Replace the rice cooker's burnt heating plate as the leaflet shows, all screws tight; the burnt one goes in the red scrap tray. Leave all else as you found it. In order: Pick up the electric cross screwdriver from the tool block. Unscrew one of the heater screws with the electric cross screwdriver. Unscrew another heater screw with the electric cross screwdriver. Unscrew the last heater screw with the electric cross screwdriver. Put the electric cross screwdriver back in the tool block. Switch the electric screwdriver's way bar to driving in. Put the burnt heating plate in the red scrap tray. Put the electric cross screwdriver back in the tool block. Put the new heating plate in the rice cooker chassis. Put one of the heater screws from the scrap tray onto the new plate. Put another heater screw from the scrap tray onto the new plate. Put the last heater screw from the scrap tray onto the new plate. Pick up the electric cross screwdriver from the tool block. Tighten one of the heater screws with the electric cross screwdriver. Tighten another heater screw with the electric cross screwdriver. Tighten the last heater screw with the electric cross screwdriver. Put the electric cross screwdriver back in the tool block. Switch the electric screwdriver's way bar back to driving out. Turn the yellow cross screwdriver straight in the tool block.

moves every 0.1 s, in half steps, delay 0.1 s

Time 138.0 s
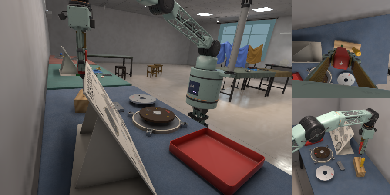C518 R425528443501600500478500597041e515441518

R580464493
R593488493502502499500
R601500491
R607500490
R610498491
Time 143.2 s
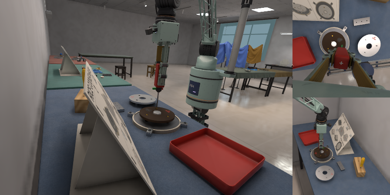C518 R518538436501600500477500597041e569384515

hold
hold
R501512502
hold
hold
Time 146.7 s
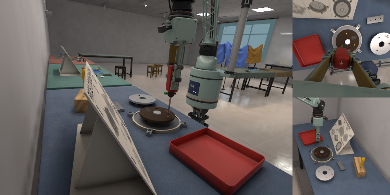C518 R529537415501600501477499597041e576391504

hold
R499508503
R499516503
R501518502
R500514500
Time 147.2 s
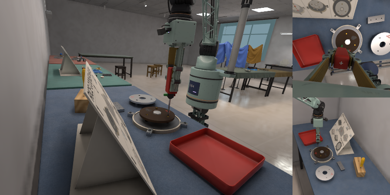C518 R529539415501600500477500597041e575392504

hold
R500512500
hold
hold
hold
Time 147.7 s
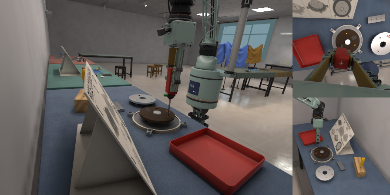C518 R529539415501600500477500597041e575392504

hold
hold
hold
R500512500
hold
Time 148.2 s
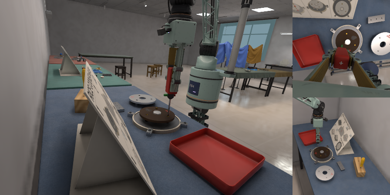C518 R529539415501600500477500597041e575392504

hold
hold
R500512500
hold
hold
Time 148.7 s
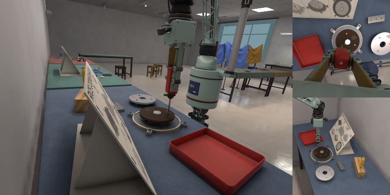C518 R529539415501600500477500597041e575392504

R501512502
hold
hold
hold
hold
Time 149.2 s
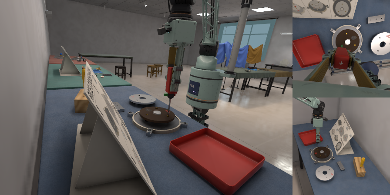C518 R529538415501600500477500597041e576392504

hold
R500512500
hold
hold
hold
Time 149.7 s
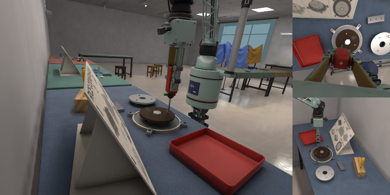C518 R529538415501600500477500597041e575392504

hold
hold
hold
hold
R500512500
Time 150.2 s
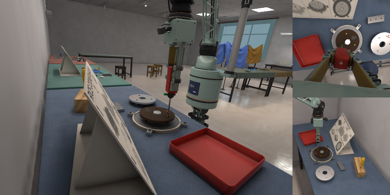C518 R529538415501600500477500597041e575392504

hold
hold
R501514502
hold
R501512502
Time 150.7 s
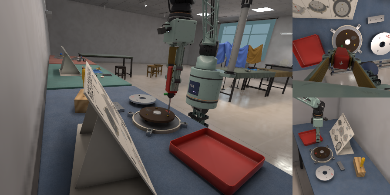C518 R529538415501600500477500597041e576392504

hold
hold
R500512500
hold
hold
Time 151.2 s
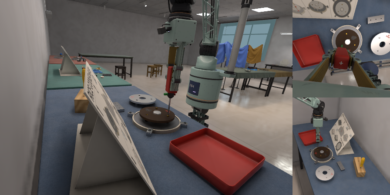C518 R529538415501600500477500597041e576391504

R501500502
R498488501
R487476500
R469470500
R444480500
